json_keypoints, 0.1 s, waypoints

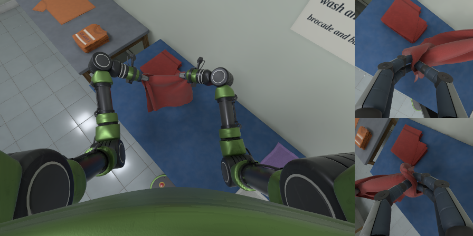R 618 -49 1128, 53 26 -81, -4 -94 -33, 0, tips 0 -9 144, 12 6 147, -12 7 146. L 616 173 1128, 43 -24 -87, -32 -94 11, 0, tips 0 8 144, 12 -6 146, -12 -7 147. Base. Head 0 66. Camera 93 -3 1821, 40 0 -91, 0 -100 0
{"right": {"points": [554.6, -81.0, 1224.3, 618.4, -39.8, 1130.9, 617.6, -58.7, 1124.2], "thumb": [0.0, -9.0, 143.7], "index": [11.5, 5.6, 146.6], "middle": [-11.5, 6.7, 145.5]}, "left": {"points": [563.7, 202.0, 1231.8, 612.6, 163.4, 1128.8, 618.9, 182.3, 1126.7], "thumb": [0.0, 7.9, 143.6], "index": [11.5, -5.6, 146.1], "middle": [-11.5, -6.8, 146.9]}, "base": [0.0, 0.0, 0.000], "head": [0.001, 1.153]}

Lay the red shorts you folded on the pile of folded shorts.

{"right": {"points": [554.9, -79.6, 1225.0, 618.3, -38.6, 1131.2, 617.6, -57.5, 1124.6], "thumb": [0.0, 16.5, 128.8], "index": [11.5, -17.9, 133.4], "middle": [-11.5, -13.6, 134.7]}, "left": {"points": [563.7, 203.9, 1231.9, 612.6, 165.0, 1129.0, 618.9, 183.9, 1126.8], "thumb": [0.0, -17.7, 128.0], "index": [11.5, 15.4, 134.5], "middle": [-11.5, 16.9, 133.9]}, "base": [11.4, 32.2, -0.039], "head": [-0.001, 1.154]}
